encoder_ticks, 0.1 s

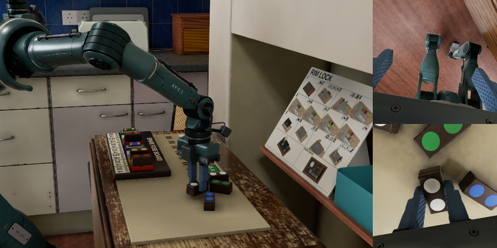R joints 31 103 -66 92 101 -55 -2, 272 -606 792, 0 -1 -100, -16 -99 1, 26. L joints 121 50 -89 126 -59 98 -102, 311 167 1076, 0 0 -100, 0 -100 0, 110. Torso joints 345. Base. Camera -702 -1288 1294, 77 57 -27, 60 -80 1
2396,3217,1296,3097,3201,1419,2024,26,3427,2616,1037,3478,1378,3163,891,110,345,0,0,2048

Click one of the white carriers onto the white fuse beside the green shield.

2411,3255,1324,3126,3216,1377,2025,0,3427,2616,1037,3478,1378,3163,891,110,345,0,0,2048
